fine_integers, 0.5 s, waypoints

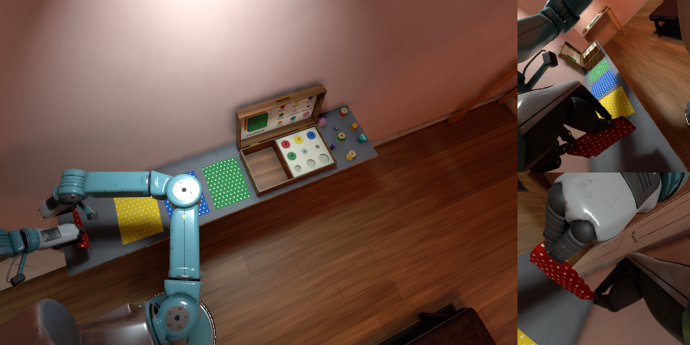R 513 8 179, 23 0 -97, 0 100 0, 0, tips 12 32 124, 18 42 122, 6 45 63. L 405 -4 181, 4 0 -100, -14 99 -1, 0, tips 14 -37 125, 17 -51 125, 6 -45 65. Base. Camera 78 -365 1136, 31 -23 -92, -40 -91 9
51339,805,17878,-54,29141,32,0,1196,3158,12422,1832,4205,12229,621,4476,6265,40454,-351,18084,-2163,30981,-44,0,1366,-3703,12499,1667,-5083,12543,625,-4491,6465,0,0,0

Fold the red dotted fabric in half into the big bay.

51378,677,17877,-58,29136,58,0,1636,4458,12085,1936,3409,11880,621,4478,6255,40421,-509,18084,-2161,30982,-21,0,1564,-4762,12190,1857,-4141,12154,625,-4390,6561,0,-7345,-11
